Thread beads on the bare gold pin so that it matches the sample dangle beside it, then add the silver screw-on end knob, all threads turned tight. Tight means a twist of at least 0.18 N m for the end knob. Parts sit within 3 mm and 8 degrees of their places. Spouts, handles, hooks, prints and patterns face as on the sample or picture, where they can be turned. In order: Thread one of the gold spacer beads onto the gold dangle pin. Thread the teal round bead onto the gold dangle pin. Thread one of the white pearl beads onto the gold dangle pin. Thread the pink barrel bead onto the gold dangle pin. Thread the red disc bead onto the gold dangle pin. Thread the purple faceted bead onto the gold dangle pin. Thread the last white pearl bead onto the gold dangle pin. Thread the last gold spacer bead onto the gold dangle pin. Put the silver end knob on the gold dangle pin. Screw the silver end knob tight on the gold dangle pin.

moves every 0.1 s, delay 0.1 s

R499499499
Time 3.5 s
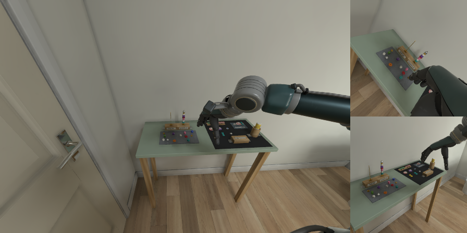C531 R533574344499600500461500592096t515488623i521606624m504606625r487607622l472604602e612527275

Rm500498500
Ri498500500m500481499r500489501l500498501
Ri496500500m500456485r500458494l502476507
Ri495500500m502444462r502436467l506446496
Ri496500500m502457456r503447447l507438468
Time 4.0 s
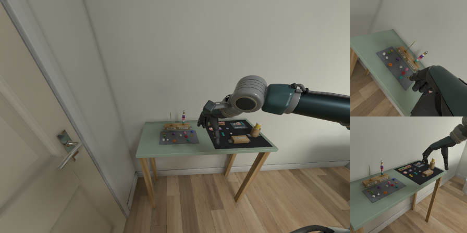C531 R533574344499600500461500592087t515488623i518605624m504574619r487580621l473591608e612527275

Rm502480467r502475452l504460454
Rm501495486
Rm500498493l501500485
Ri500497501m500500495r500500498l501500494
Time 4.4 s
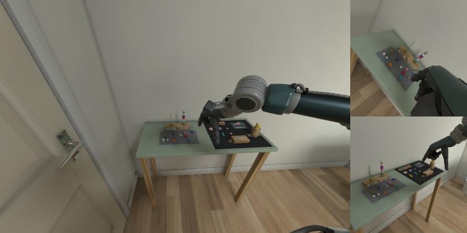C531 R533574344499600500461500592071t515488623i515605624m506543579r490540568l478539564e612527275

R498500499500501500500t500506501i500489501l501500496
R495500499500504500500t500511502i500484500
R491499499500508500500t500512501i500486496
R487498499501512499500t500511499i500488488
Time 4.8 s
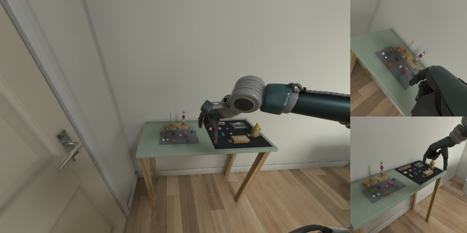C531 R532574344499600499465500594057t515495625i515592625m506543574r490540567l479539560e611526275

R483499499501515499500t500510494i501488484
R480499498500517500500t500511487i501489487
R480499499500518500500t501512484i501490493
R481499499501519500500t501510487i501490498
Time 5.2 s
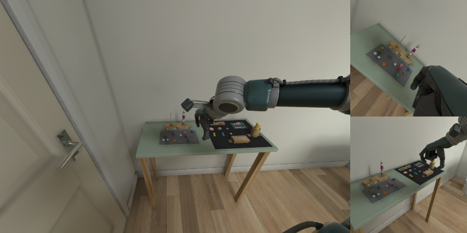C531 R526574344500600500487500599035t516510616i516576608m506543574r490540567l479539560e602512278

R480500499501519500500t501512493i500495500e467474513
R480500499500518501500t501510497i501495500e470483517
R480500499500518501500t500505499i500497500e472489519
R481499499500518500500e472492520
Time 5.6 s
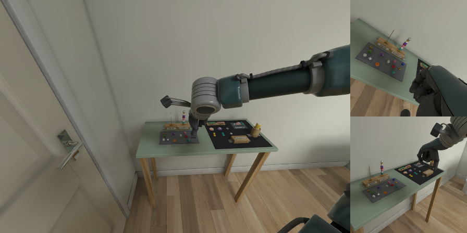C531 R518574345499600500514500599018t517523606i517568608m506543574r490540567l479539560e587500284

R480499498500518500500i500499500e471494521
R480499499500519500500t500502500e471496521
R480500499500519500500t501503500e470498521
R481500499500518500500t501500500i500499500e471500520
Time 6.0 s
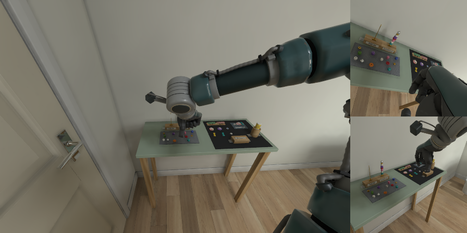C531 R510574345500600500540500592016t517524606i517567608m506543574r490540567l479539560e574497292

R481500498500517500500t500502499i500496499m500500499r500500498l500500499e474504521
R483500498500516500500t500502500i500499500m500500501r500500499l501500500e479512524
R486500498500513500500t500503499i501498499m501500500l500500499e487515523
R491500499500509500500t500501500i500502500m500500501l500500501e492514517
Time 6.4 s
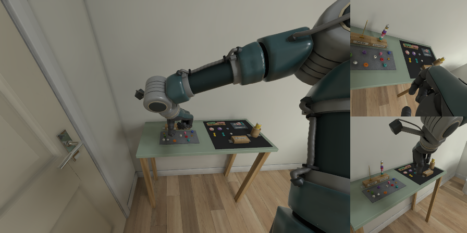C531 R503574344500600500561500579012t517527606i518565607m506543574r490540565l479539559e563498301

R495499499500505500500e496509510
Rt500500501e499504505
hold
hold
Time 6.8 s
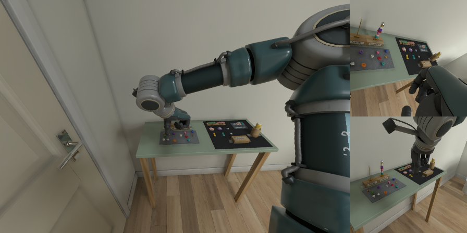C531 R501574344500600500566500575012t517528606i518567607m506543574r490540566l478539560e561502306

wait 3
R499499498
hold
hold
R499499498
B503498500
B509492500
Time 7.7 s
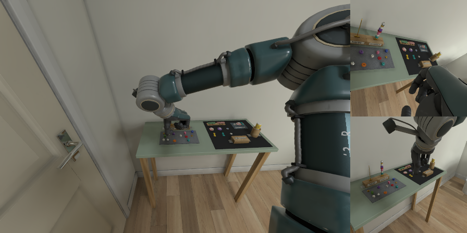C531 R501574344500600500566500575012t517528607i518567607m506543574r490540566l478539560e561502306

B519483500
B528475500
R501502502500500500500 B537468500
B543463500
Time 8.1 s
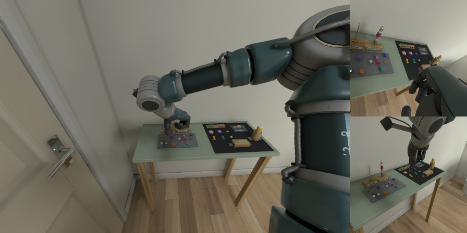C531 R501574345500600500566500575012t517528607i518567607m506543574r490540566l478539560e561502304

B548459500
B549457500
B550457500
B548458500
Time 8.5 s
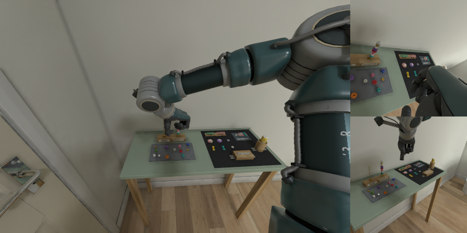C531 R501575345500600500566500575012t517528607i518567607m506543574r490540566l478539560e560502302

B545461500
B540465501
B534471500
B526478500
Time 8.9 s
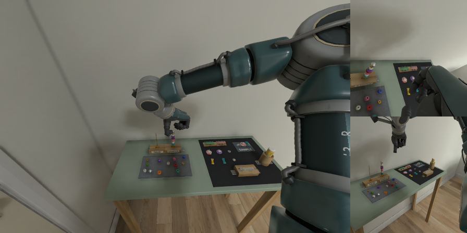C531 R501574344500600500566500575012t517528607i518567607m506543574r490540566l478539560e560502302

B516486500
B507494500
hold
hold
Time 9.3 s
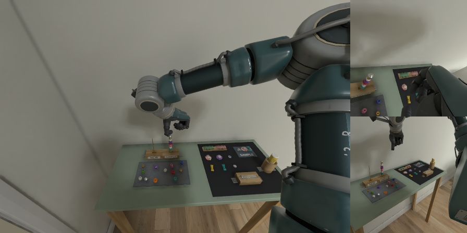C531 R501574343500600500566500575012t517528607i518567607m506543574r490540566l478539560e560501305

hold
hold
hold
hold
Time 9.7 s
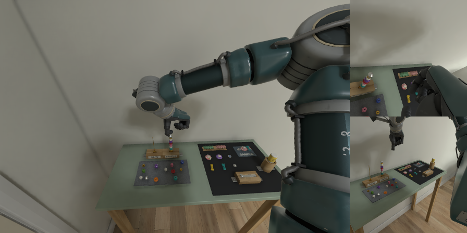C531 R501574344500600500566500575012t517528607i518567607m506543574r490540566l478539560e561502306

hold
hold
hold
R501499499
R504498500501501500500
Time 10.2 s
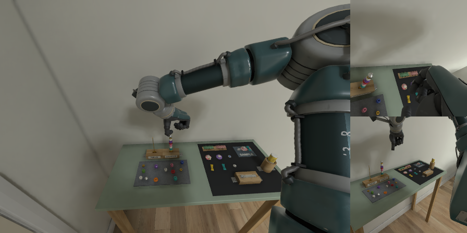C531 R501574344500600500566500575012t517528607i518567607m506543574r490540566l478539560e561502306

R508496502501503500500
R511494502501504500500e507498495
R514493503502504500500e510496492
R518491503503505500500e512496490
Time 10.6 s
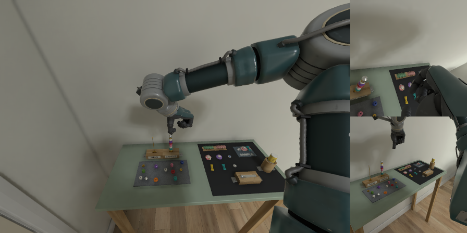C531 R505573346500600501569499572012t517528607i518567607m506543574r490540566l478539560e563501304

R521491504503506501500e515497489
R524490504503507501500e517497487
R528489504503508501500e518497486
R531488503503509501500e520497484
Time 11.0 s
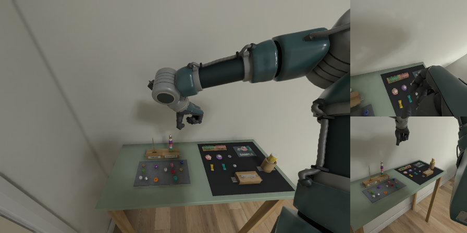C531 R514569348499600506575497566012t517528607i518567607m506543574r490540566l478539560e569499300

R533488502503509502500e522498483
R535489501502510503500e524500481
R537490499502510503500e525502480
R539491498502511503500e526504478
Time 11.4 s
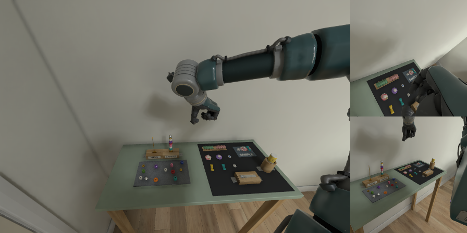C531 R529565350496599509584499554012t517528607i518567607m506543574r490540566l478539560e578499292

R540493496502511504500e528507478
R540496494502511505500e529510477
R539499492501511506500e529512477
R537502490500511507500e529515477
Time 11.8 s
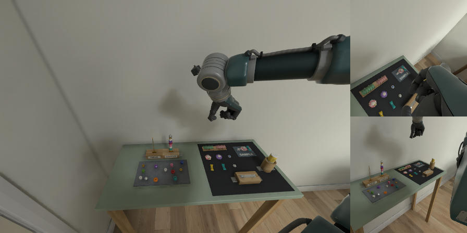C531 R545562349490599513591504541012t517528607i518567607m506543574r490540566l478539560e590501283

R535505489500511508500e529518478
R532510488499510509500e528522479
R528513487499509509500e527525481
R523517487498508510500e526529483
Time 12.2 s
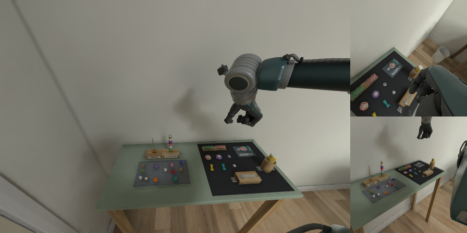C531 R559565345479597514595517527012t517528607i518567607m506543574r490540566l478539560e602509273

R518519487497507511500
R512522488497505511500
R505524488497503511500e520536492
R498526489496502511500e518539498
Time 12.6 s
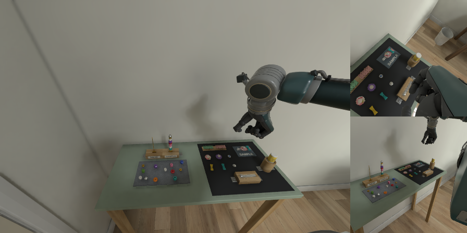C531 R566574340465593513593533517012t517528607i518567607m506543574r490540566l478539560e611521267

R493526491495500512500e515539501
R487525493495499511500e512538504
R480523493496497511500e508536507
R475522494496495510500e504533511
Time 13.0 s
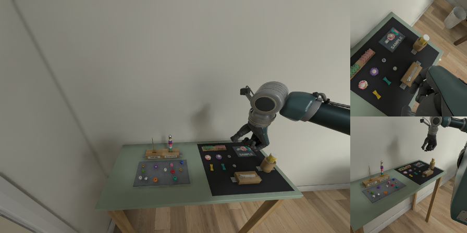C531 R561585336450586507586549515012t517528607i518567607m506543574r490540566l478539560e618537267

R471519495496494509500e502530514
R467517495496492508500e498527519
R464513494497491507500e496523521
R463511494497490506500e494520523
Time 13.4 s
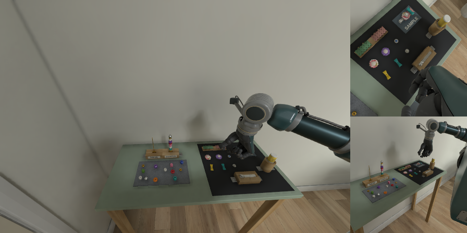C531 R548592334439579496577561520012t517528607i518567607m506543574r490540566l478539560e618551274

R463507494498489504500e491516524
R463505493499489503500e489512525
R464502491499489501500
R466500491500488500500
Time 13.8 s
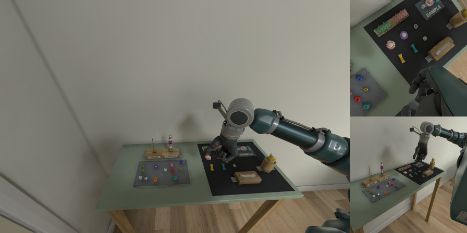C531 R533595331436575484569565530012t517528607i518567607m506543574r490540566l478539560e615558285

R469499491501488499500
R471498490501488497500
R474497490502489496500e484495524
R478496491503490495500
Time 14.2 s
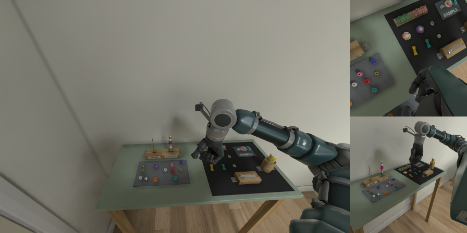C531 R521595326442577474565563542012t517528607i518567607m506543574r490540566l478539560e607564297

R483494491503491494500
R486496491503491492500
R489496493504492492500
R492495494504493492500
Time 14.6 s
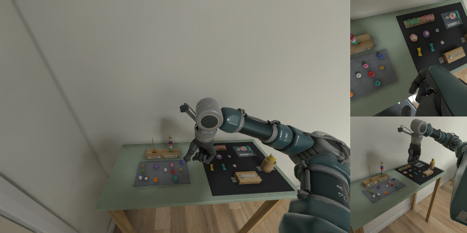C531 R515593323454584471565554554012t517528607i518567607m506543574r490540566l478539560e599562307

R495494495505495492500
R498494496505495491500
R500495497505496491500
R502495498505497491500
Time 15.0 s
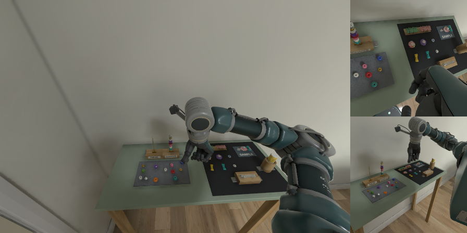C531 R514592322467591474566542563012t517528607i518567607m506543574r490540566l478539560e592561313

R504494498505498492500e506423485
R505493499505499492500e505378466
R509492500505500492500e502390464
R515491502506502491500e500410465
